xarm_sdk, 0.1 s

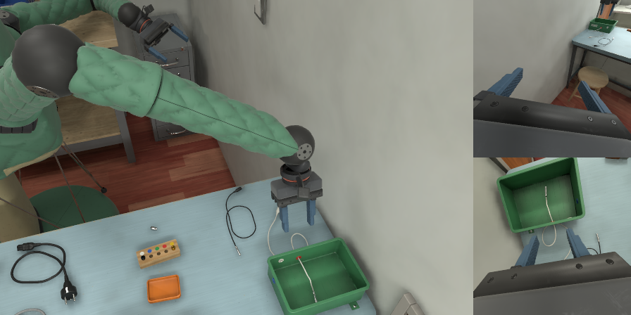R 641 -849 140, -4 -34 -94, -99 15 -1, 55. L 625 -33 194, 50 -78 -37, -86 -44 -25, 110. Camera 251 -1296 936, 31 63 -71, 90 -44 1
right.set_servo_cartesian([640.8, -848.8, 139.9, -179.5, -19.8, -98.7])
right.set_gripper_position(426)
left.set_servo_cartesian([625.0, -33.1, 194.3, -145.8, -63.5, -94.4])
left.set_gripper_position(850)

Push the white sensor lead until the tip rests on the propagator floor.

right.set_servo_cartesian([639.8, -849.5, 152.7, -179.9, -20.7, -98.6])
left.set_servo_cartesian([624.6, -33.1, 194.6, -145.6, -63.5, -94.5])
